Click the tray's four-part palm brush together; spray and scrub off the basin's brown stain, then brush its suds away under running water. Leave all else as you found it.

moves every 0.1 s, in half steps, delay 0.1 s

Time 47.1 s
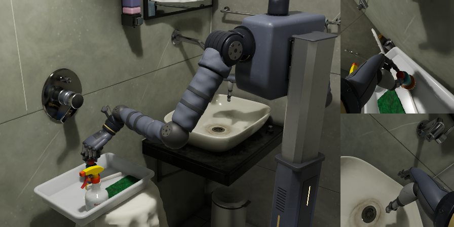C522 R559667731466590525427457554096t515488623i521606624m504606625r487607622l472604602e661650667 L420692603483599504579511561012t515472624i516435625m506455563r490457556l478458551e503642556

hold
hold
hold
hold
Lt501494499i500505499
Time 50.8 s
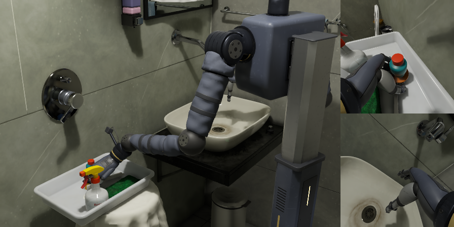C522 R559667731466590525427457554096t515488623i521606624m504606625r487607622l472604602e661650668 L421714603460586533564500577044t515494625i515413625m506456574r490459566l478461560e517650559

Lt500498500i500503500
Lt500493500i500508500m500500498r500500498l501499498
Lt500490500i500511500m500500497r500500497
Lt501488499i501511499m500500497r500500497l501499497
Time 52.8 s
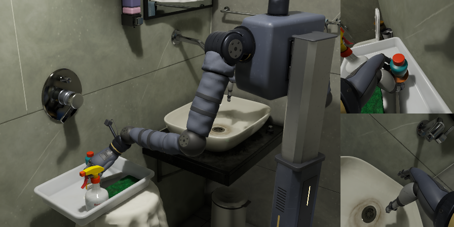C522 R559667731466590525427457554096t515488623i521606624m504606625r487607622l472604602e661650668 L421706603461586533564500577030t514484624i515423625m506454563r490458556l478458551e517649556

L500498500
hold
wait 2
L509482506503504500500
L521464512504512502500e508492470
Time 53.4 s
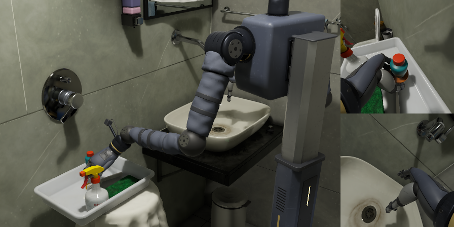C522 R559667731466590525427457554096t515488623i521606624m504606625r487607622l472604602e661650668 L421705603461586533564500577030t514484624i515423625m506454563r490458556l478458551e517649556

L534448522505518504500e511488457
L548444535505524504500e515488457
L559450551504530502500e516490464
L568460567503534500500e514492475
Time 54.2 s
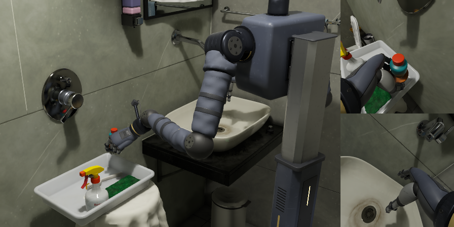C522 R559667731466590525427457554096t515488623i521606624m504606625r487607622l472604602e661650668 L444688625475583549588499547030t514484624i515423625m506454563r490458556l478458551e522646545

L581474584502538499500e491502509
L581474584500538500500e486504515
L580474583500536500500e484506522
L578472584502536499500e483506527
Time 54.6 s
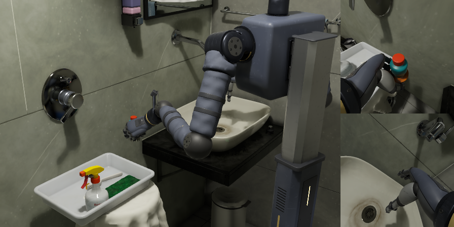C522 R559667731466590525427457554096t515488623i521606624m504606625r487607622l472604602e661650667 L462682644489583554598499520030t514484624i515423625m506454563r490458556l478458551e521647547

L580474586502538499500e483508535
L582476586500538500500e482510543
L581480584500536500500e484510549
L583482583502536499500e487512554
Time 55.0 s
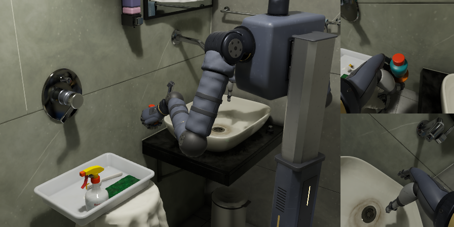C522 R559667731466590526427457554096t515488623i521606624m504606625r487607622l472604602e661650668 L480677662505583555600499493030t514484624i515423625m506454563r490458556l478458551e517649555

L584488585502536499500e491512559
L584492585500534500500e495512565
L586494584500534500500e498510568
L586498584500534500500e499508570
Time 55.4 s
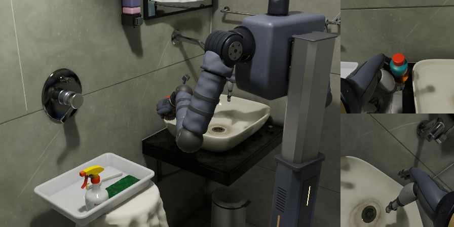C522 R559667731466590526427457554096t515488623i521606624m504606625r487607622l472604602e661650667 L499674681519583552594499467030t514484624i515423625m506454563r490458556l478458551e515652568

L583502580502532499500e502504570
L580508576502530499500
L570526565500526500500
L558542556500522500500
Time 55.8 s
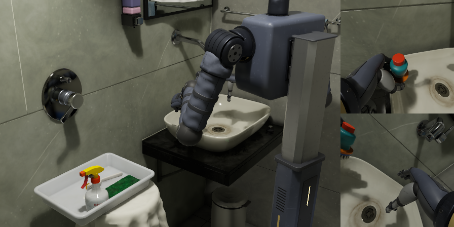C522 R559667731466590525427457554096t515488623i521606624m504606625r487607622l472604602e661650668 L517675699531583546584499445030t514484624i515423625m506454563r490458556l478458551e516653583

L546560543500518500500
L538574532502514499500
L533584525502510499500e518502521
L530584525500508500500e519500526
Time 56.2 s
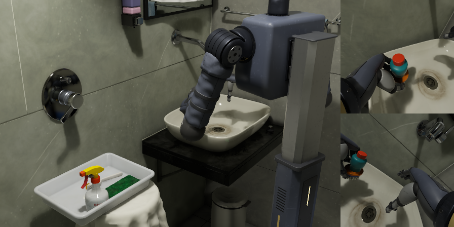C522 R559667731466590525427457554096t515488623i521606624m504606625r487607622l472604602e661650668 L528687709537583541575499434030t514484624i515423625m506454563r490458556l478458551e520653592

L524572522500508500500e519500526
L519558516500506500500e515500521
L511538509500504500500
L509522506
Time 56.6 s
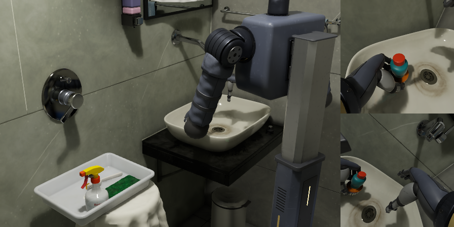C522 R559667731466590525427457554096t515488623i521606624m504606625r487607622l472604602e661650667 L534703714540583539571499429030t514484624i515423625m506454563r490458556l478458551e523653598

L504510502
hold
hold
L500500500
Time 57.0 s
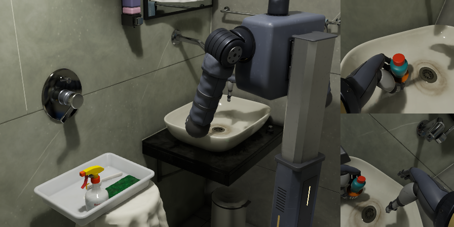C522 R559667731466590525427457554096t515488623i521606624m504606625r487607622l472604602e661650667 L535706714540583538570499429030t514484624i515423625m506454563r490458556l478458551e524653599

hold
hold
hold
L500508500
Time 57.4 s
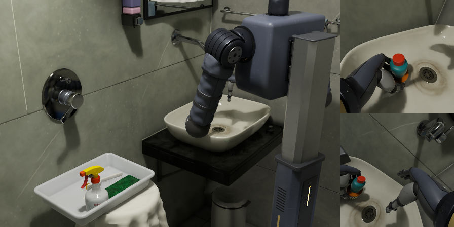C522 R559667731466590525427457554096t515488623i521606624m504606625r487607622l472604602e661650668 L535706714540583538570499429030t514484624i515423625m506454563r490458556l478458551e524653599

L500518500498500501500
L500524500
L500524500
L499520498
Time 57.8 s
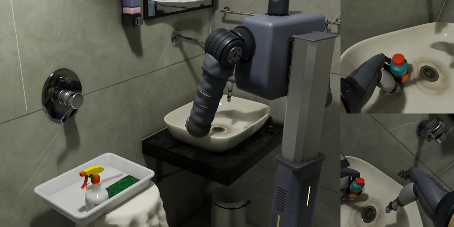C522 R559667731466590525427457554096t515488623i521606624m504606625r487607622l472604602e661650668 L535710715540584538570499429030t514484624i515423625m506454563r490458556l478458551e525653600

L499512498
L500504500
L500502500498500501500
hold
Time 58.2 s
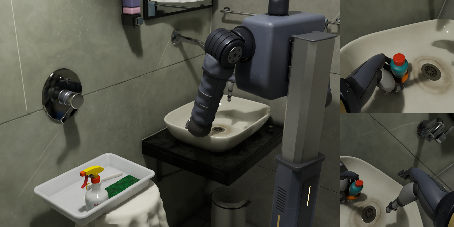C522 R559667731466590525427457554096t515488623i521606624m504606625r487607622l472604602e661650668 L535713714539584538570499429030t514484624i515423625m506454563r490458556l478458551e526653601

hold
Lt500490499i502512498
hold
Lt500493499i501508499
Lt500497500i500502500
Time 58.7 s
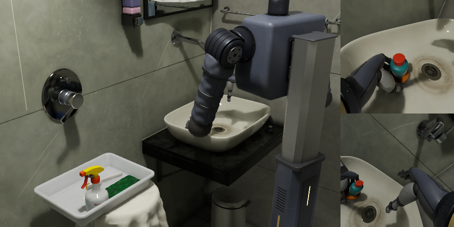C522 R559667731466590525427457554096t515488623i521606624m504606625r487607622l472604602e661650667 L535713714539584537570499429030t514484624i516424625m506454563r490458556l478458551e526653601

Lt500501500i499498500
Lt500502500i499497500
Lt500503500i500497500
Li500497500
Lm500501504r500502502l500501501
Li500499500m500501506r500502506l500500503
Lt501503500i500497500m500500506l500501503
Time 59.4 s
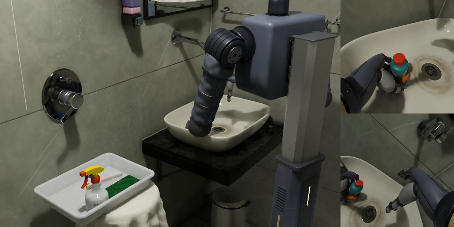C522 R559667731466590525427457554096t515488623i521606624m504606625r487607622l472604602e661650668 L535713714539584537570499429036t514488624i515419625m506455564r490458557l478459551e526653601

Lm500500506l501503504
Lm500501505r500500502l501502504
L500500500m500501504r500500502l501501503
Lt500503500i500497500r500500502
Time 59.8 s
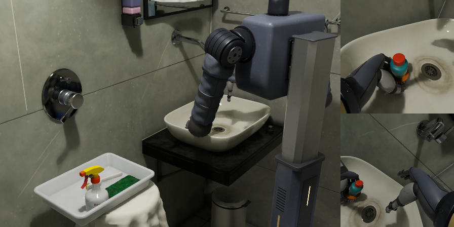C522 R559667731466590525427457554096t515488623i521606624m504606625r487607622l472604602e661650668 L535713714539584537570499429040t515491624i515416625m506456572r490460562l479461556e526653601

Lm500500503r500500502l500500502
Lr500500502
hold
Lt500502500i500498500m499499502
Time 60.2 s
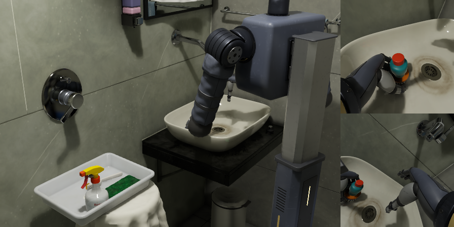C522 R559667731466590525427457554096t515488623i521606624m504606625r487607622l472604602e661650668 L535712714539584537570499429043t515493624i515413625m507457574r490460565l479461559e526653601

L498496497t500502500
L494488495
L487470489
L485452486t500498500i500502500m500500499
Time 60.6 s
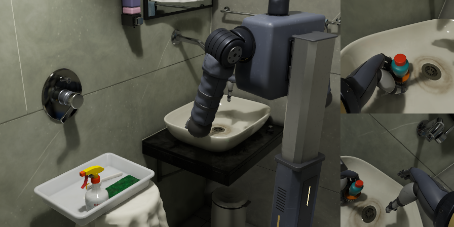C522 R559667731466590525427457554096t515488623i521606624m504606625r487607622l472604602e661650668 L535711714539584537570499429046t515495624i515412625m506456576r490460566l479461559e525653600

L489438488t500494500i501506500m501501498e470496480
L495430494t500498500i500503500
L499430498500502503500t500495500i500505500
L501436502496506508500t500487499i500513499m500500497r500500498l500499498
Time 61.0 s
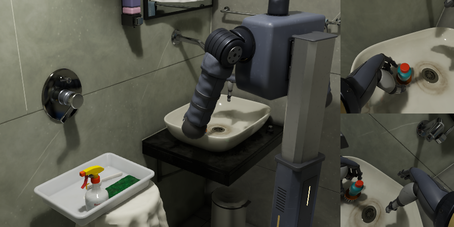C522 R559667731466590525427457554096t515488623i521606624m504606625r487607622l472604602e661650668 L532699711539584537570499429040t515491625i515416625m506457574r490460566l479461559e520653596

L505454506487512517500t500497500i500503500m500499500r500500501l501500500
L510472510480518527500t500493499i501508499m500499500r499500500l501500500
L514482512478520534500t500501500i500498500m500500502r500500501l500500501
L515484514476522535500t500498500i500501500
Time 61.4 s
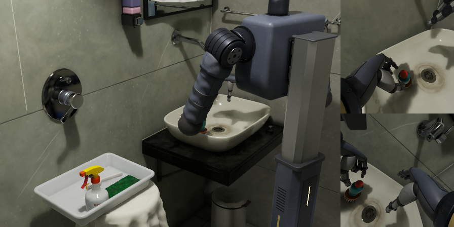C522 R559667731466590526427457554096t515488623i521606624m504606625r487607622l472604602e661650668 L533689712533590530566501425030t515484624i515423625m506456573r490460565l479461559e517650601

L515486514476522535500t500499500i500502500e490474561
L515486511476520532500t500492499i500509499m500500498r500500498l500500499
L511488509482516526500t500499500i500501500m499500500r499500500l501500500
L509490509487512519500t500491499i500507499m500500499r500500499l500500499
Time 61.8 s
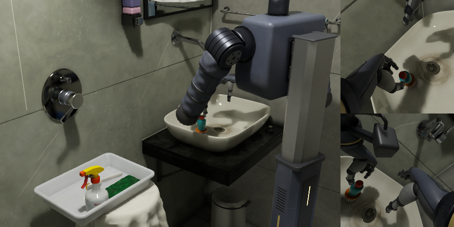C522 R559667731466590525427457554096t515488623i521606624m504606625r487607622l472604602e661650667 L535686714512599509553502415026t515482624i516426625m506457574r490460566l479461559e515645613

L504498502493506510500t500499501i500501501m500500501r500500501l500500501
L503500500t500497500i500503500
Lt501489498i501511498m500500498r500500499l500500499
Lt500499500i500501500m500500501r500500501l501500500
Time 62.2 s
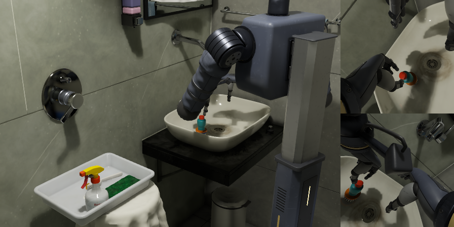C522 R559667731466590525427457554096t515488623i521606624m504606625r487607622l472604602e661650667 L536685715500600500546500411017t515476624i516431625m506457574r490460565l479461559e516644618

Lt501491498i501508498m500500499r500500499l501500499
Lt499502501i499498501m500500502r500500501l500500501
Lt500499500i500501500m500500501
L499502498t500490498i501509498m500500498r500500498l500500499
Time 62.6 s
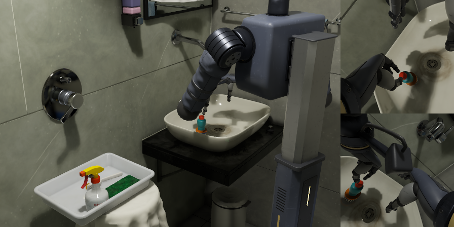C522 R559667731466590525427457554096t515488623i521606624m504606625r487607622l472604602e661650668 L536685715500600500546500411006t516469623i516438624m506457573r490460565l479461559e516644618

Lt500498500i500501500m500499500r499500500l501500500
Lt500492498i500507498m500500498r500500498l500500498
Lt500504502i499495502m500500502r500500501l500500501
Lt500495499i500504499m500500499r500500499l500500499
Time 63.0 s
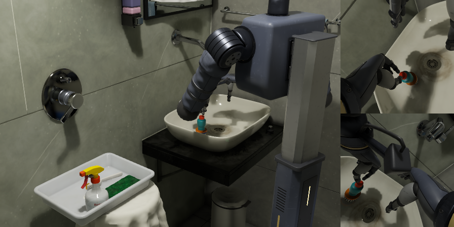C522 R559667731466590525427457554096t515488623i521606624m504606625r487607622l472604602e661650668 L536685715500600500546500411001t516465623i516441624m506456573r490460565l479461559e516644618

Lt499505502i499496502m500500502r500500502l500500501
L500500500t500497499i500503499m499500500r500500501
Lt499502502i499498502m500500501
Lt500495499i500504499
L500502500t501487495i502513495m500500497r500500498l501500498
Lt500498499i500503499m500500501r500500501l501500500
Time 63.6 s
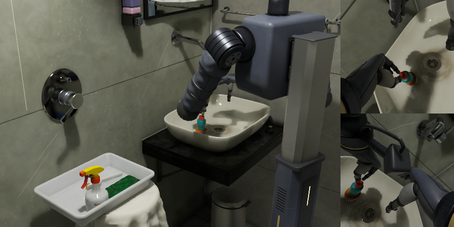C522 R559667731466590525427457554096t515488623i521606624m504606625r487607622l472604602e661650668 L536686715500600500546500411000t515462623i516444624m506457574r490460565l478461559e516644618

Lt501495499i501505499m500500499r500500499l501500499
Lt500507502i499494502m500500502r500500501l500500501
Lt501496499i501504499m500500499r500500499l500500499
Lt499503502i499497502m500500501r500500501l500500501
Lt500495499i500504499m500500499r500499500
Lt499503501i499497501m500500501r500500501
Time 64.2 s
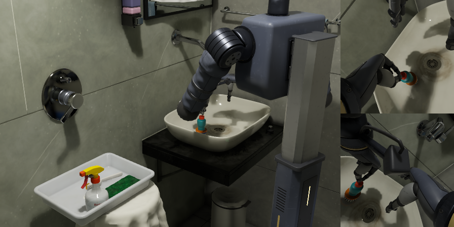C522 R559667731466590525427457554096t515488623i521606624m504606625r487607622l472604602e661650668 L536686715500600500546500411000t516460623i517446624m506457573r490460565l479461558e516644618

hold
Lt500499501i500501501
Li500503501
Lt500496500i501505500
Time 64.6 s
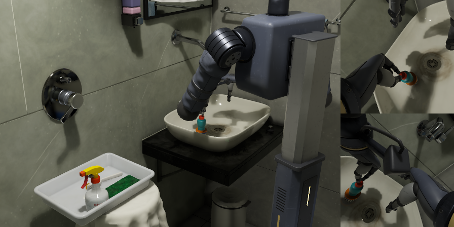C522 R559667731466590525427457554096t515488623i521606624m504606625r487607622l472604602e661650668 L536686715500600500546500411000t515461624i516445626m506457574r490460566l479461559e516644618

Li501505498
Lt501489497i502513496m500500498r500499498l500500499
Lt501488496i502513495m500500497r500500497l501500497
Lt501495498i501505498m500500497r500500497
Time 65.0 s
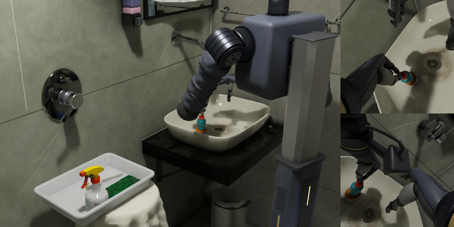C522 R559667731466590525427457554096t515488623i521606624m504606625r487607622l472604602e661650668 L536686715500600500546500411000t515458624i517448626m506457573r490460565l479461559e516644618

Lt500497500i500501500m500500497r500500497l501500497
Lt500497500i500498501m500500499r500499499l500499499
Lt500496499m500500501r500500501l500500501
Lt501494498i501504499
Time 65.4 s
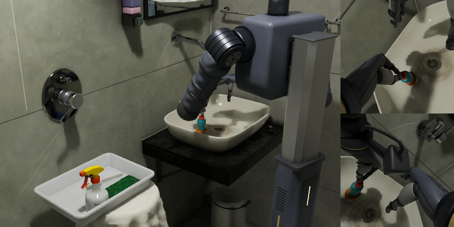C522 R559667731466590525427457554096t515488623i521606624m504606625r487607622l472604602e661650668 L536686715500600500546500411000t514460625i517447626m506457570r490459562l479460556e516644618

Ll500500501
Lm500500499
Lr500499499l500500499
Ll500500499
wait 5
Li501504499
Lt501496498
Lt500496498
Lm500500499
Lr499500499
L500502500m500500499l500499499
L500506500r500500499
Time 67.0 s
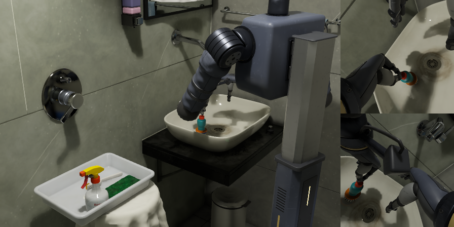C522 R559667731466590525427457554096t515488623i521606624m504606625r487607622l472604602e661650668 L536686715500600500546500411000t515459624i518448626m506457569r490459562l479461556e516644618

L500508500m500500499
L500508503r500500499
L500508503
L500506500
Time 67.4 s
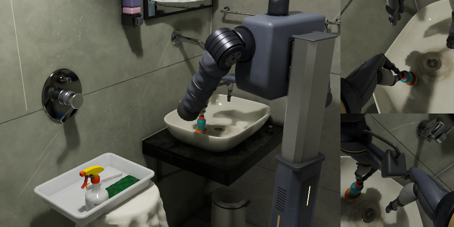C522 R559667731466590525427457554096t515488623i521606624m504606625r487607622l472604602e661650668 L536687715500600500546500411000t515459624i518448626m506457568r490459561l478460555e517644618

L499506498
L499508498t501490496i501509496
L499510498t502479492i503520491l501500499
L500512497498500501500t504471486i505528485m500499498r500499498l501500498
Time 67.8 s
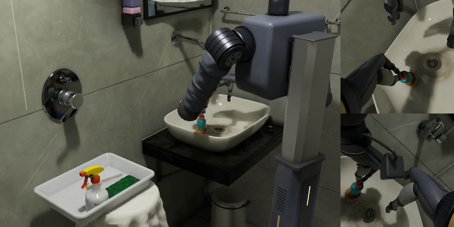C522 R559667731466590526427457554096t515488623i521606624m504606625r487607622l472604602e661650668 L536688715500600501546500411000t515459624i518448626m506457568r490459561l478460555e517644618

L500514497m500500497r500499497l500499498
L499516498m500500497l500499498
L498518497m500500497r500499498l500499498
L498518497m500499498r500499498
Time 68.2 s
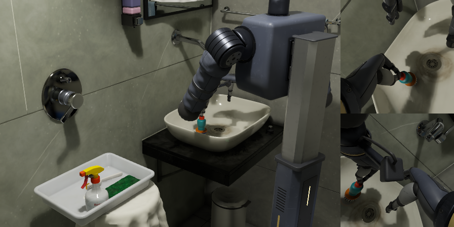C522 R559667731466590526427457554096t515488623i521606624m504606625r487607622l472604602e661650668 L536688716500600501546501411000t512456623i517450625m506456566r490458558l478459553e517644618

L499520496t507472487i506528485m500499498
L499522496l500500499
L498524497
L496526495
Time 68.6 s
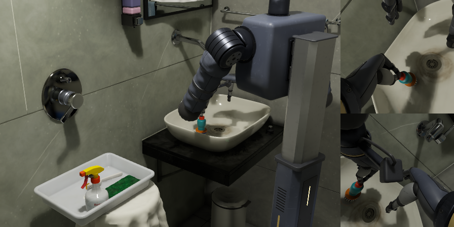C522 R559666731466590526427457554096t515488623i521606624m504606625r487607622l472604602e661650667 L536689716500600502546501411000t511455623i517449625m506455563r490457556l478458551e517644618

L496528495
L498532494t507474488
L498534494t507474488i506527486
L496536495t507475489i505526487
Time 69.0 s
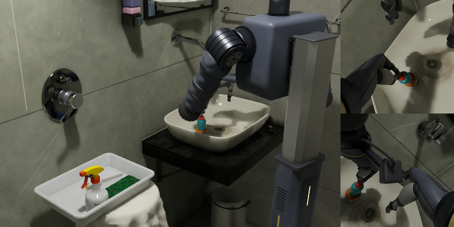C522 R559666730466590526427457554096t515488623i521606624m504606625r487607622l472604602e661650667 L536689716500600502546502411000t511455623i517450625m506455563r490457556l478458551e517644618

L496538495t507476490i505525488
L496540495t507479491i505522489m500500501l501500501
L495542496t506491497i502511496m500500502r500500501
L494544495t506490497m500501503r500501503l501501503
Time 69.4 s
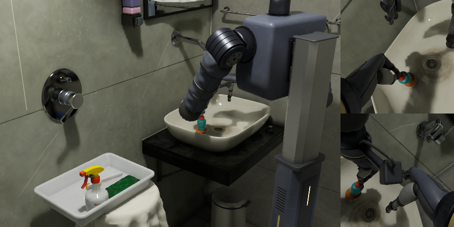C522 R559666730466590526427457554096t515488623i521606624m504606625r487607622l472604602e661650667 L537689716500600502546502411000t510455623i517450625m506455563r490457556l478458551e518644618

L494548495t507482493i503519492r500501502l500501502
L494550495t506489496i501513495m500500502
L498504507500500500500t506502501i499499500m500500502r500500501l500501501
R496506508 Lm500500505r500501504l501501503
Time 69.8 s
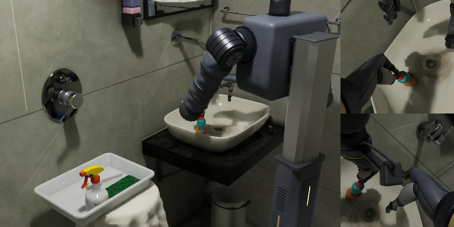C522 R560666730466590526428457554096t515488623i521606624m504606625r487607622l472604602e661650667 L537689715500600502546502411000t507453622i518455624m506456566r490458559l478459553e518644618

Lm500501505r500501505l501501504
Lm500500505r500501504l500501504
Lr500501503
Lm500500502l500500502
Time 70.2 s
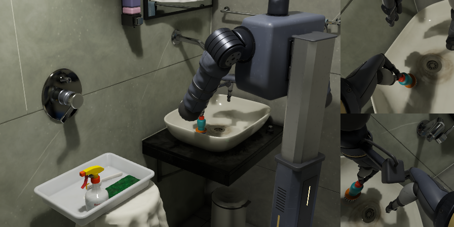C522 R559667731466590525427457554096t515488623i521606624m504606625r487607622l472604602e661650668 L536689717500600502546502411000t508456623i518454624m506457572r490459564l479461557e518644618

L498500501
L499488498t507502501m500500501r500500501
L499470498i500495502
L502450499t506501501
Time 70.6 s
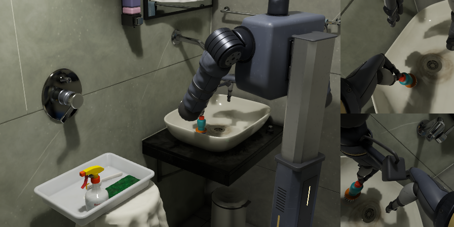C522 R559667731466591525427457554096t515488623i521606624m504606625r487607622l472604602e661650667 L536687717500600502546502411000t508456623i518454624m506456574r490460566l479461559e518644618

L500442500t506502501
L501442502t506498500i501500500
L501448502m500500497r500499498l500500498
L500456500r500500497l501500497e491486514
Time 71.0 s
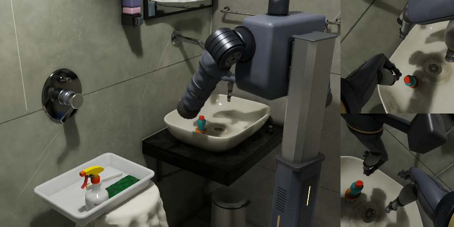C522 R559667731466590525427457554096t515488623i521606624m504606625r487607622l472604602e661650667 L536675717500600503546502411000t508455623i519453624m506456574r490460566l479461559e516643620

L500466500t505499500m500500497r500500497
Lm500500497r500500497l500499498
Lt504500500i500499501
L500500500i501498501r500499498l500499499
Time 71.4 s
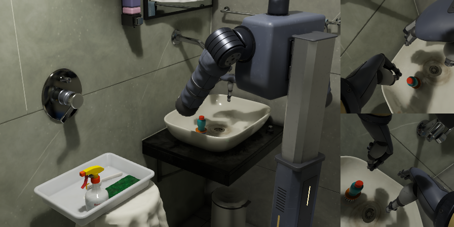C522 R559667731466590525427457554096t515488623i521606624m504606625r487607622l472604602e661650667 L536669717500600502546502411000t509455622i519453624m506456569r490460562l479460556e515641622

Lt504502500i501497501
Lt504504501i500495502m500500502r500500501l500501501
Lt504503501m500500503r500500503l500501502
Lt503500500i500498500
Lt502498499i501501499m499500500r499500501
